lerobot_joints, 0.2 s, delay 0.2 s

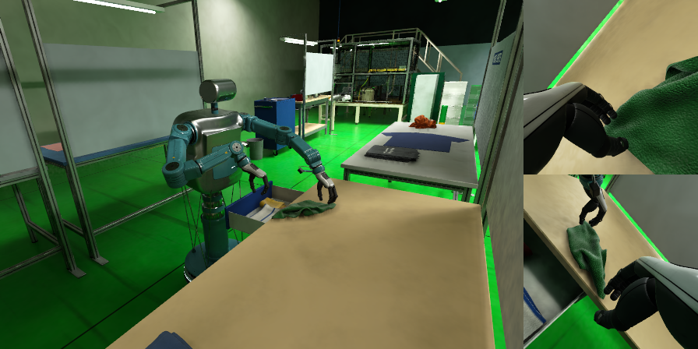R joints 70 46 -62 124 45 -83 54, 499 -151 918, 0 0 -100, 97 25 0, 30, tips 15 24 124, 21 69 125, 4 69 125. L joints 89 6 -96 38 72 -43 29, 724 91 835, 0 0 -100, -98 21 0, 36, tips 15 -21 125, 21 -72 125, 4 -72 125. Torso joints 253. Base. Camera 1252 -1096 1435, -58 74 -34, 80 60 -3
{"right_j1.pos": 69.7, "right_j2.pos": 45.7, "right_j3.pos": -62.3, "right_j4.pos": 123.6, "right_j5.pos": 44.9, "right_j6.pos": -83.5, "right_j7.pos": 54.0, "right_grip.pos": 31, "right_thumb_x.pos": 15.1, "right_thumb_y.pos": 24.3, "right_thumb_z.pos": 124.5, "right_index_x.pos": 21.1, "right_index_y.pos": 68.9, "right_index_z.pos": 125.1, "right_middle_x.pos": 4.0, "right_middle_y.pos": 69.0, "right_middle_z.pos": 125.4, "left_j1.pos": 89.2, "left_j2.pos": 6.5, "left_j3.pos": -95.6, "left_j4.pos": 37.6, "left_j5.pos": 71.6, "left_j6.pos": -43.2, "left_j7.pos": 28.6, "left_grip.pos": 37, "left_thumb_x.pos": 15.3, "left_thumb_y.pos": -21.4, "left_thumb_z.pos": 124.7, "left_index_x.pos": 20.9, "left_index_y.pos": -72.0, "left_index_z.pos": 125.1, "left_middle_x.pos": 4.1, "left_middle_y.pos": -71.9, "left_middle_z.pos": 125.0, "t1.pos": 252.7, "forward.pos": 0.0, "left.pos": 0.0, "turn_left.pos": 0.0}

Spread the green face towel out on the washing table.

{"right_j1.pos": 69.7, "right_j2.pos": 45.6, "right_j3.pos": -62.3, "right_j4.pos": 123.6, "right_j5.pos": 44.9, "right_j6.pos": -83.5, "right_j7.pos": 54.0, "right_grip.pos": 31, "right_thumb_x.pos": 15.0, "right_thumb_y.pos": 24.3, "right_thumb_z.pos": 124.5, "right_index_x.pos": 21.2, "right_index_y.pos": 68.7, "right_index_z.pos": 125.0, "right_middle_x.pos": 4.4, "right_middle_y.pos": 69.8, "right_middle_z.pos": 125.2, "left_j1.pos": 88.3, "left_j2.pos": 5.8, "left_j3.pos": -95.4, "left_j4.pos": 36.1, "left_j5.pos": 71.6, "left_j6.pos": -42.4, "left_j7.pos": 27.8, "left_grip.pos": 38, "left_thumb_x.pos": 15.5, "left_thumb_y.pos": -21.5, "left_thumb_z.pos": 124.7, "left_index_x.pos": 20.9, "left_index_y.pos": -72.1, "left_index_z.pos": 125.1, "left_middle_x.pos": 4.1, "left_middle_y.pos": -72.0, "left_middle_z.pos": 125.0, "t1.pos": 252.7, "forward.pos": 0.0, "left.pos": -0.1, "turn_left.pos": 0.0}
